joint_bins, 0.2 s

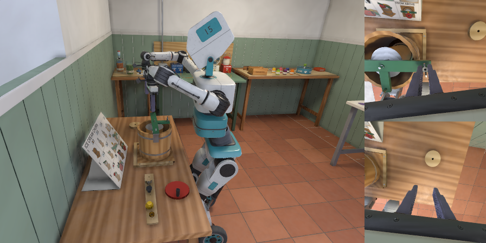R joints 133 57 -123 94 -68 93 24, 458 -354 307, 0 0 -100, 11 -99 0, 43. L joints 116 -6 -103 78 119 -82 94, 402 -100 266, -1 -1 -100, 27 -96 0, 15. Torso joints 322. Base. Camera 323 1286 823, -8 -90 -42, -100 7 4

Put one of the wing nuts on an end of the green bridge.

128 128 128 128 128 128 128 86 120 129 132 129 119 126 90 0 128 128 128 128
